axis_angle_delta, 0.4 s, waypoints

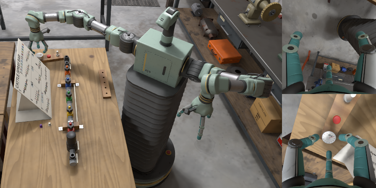R 159 -812 972, 0 1 -100, 71 70 0, 60, tips 0 -38 147, 33 19 146, -32 19 146. L 381 325 1215, 0 0 -100, 0 -100 0, 142, tips 0 82 147, 71 -41 147, -71 -41 147. Base. Camera 1261 363 2154, -67 -24 -70, -46 88 13

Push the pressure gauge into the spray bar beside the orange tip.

right position: 0.0 0.0 -1.4; rotation: -0.61 0.38 -0.69 0.5; gripper: 5.9; thumb: 0.0 0.1 0.0; index: 0.0 0.0 0.0; middle: 0.0 0.1 0.0
left position: 0.0 0.0 0.0; rotation: -0.94 0.33 0.08 0.1
base: 0.0 0.0 0.0
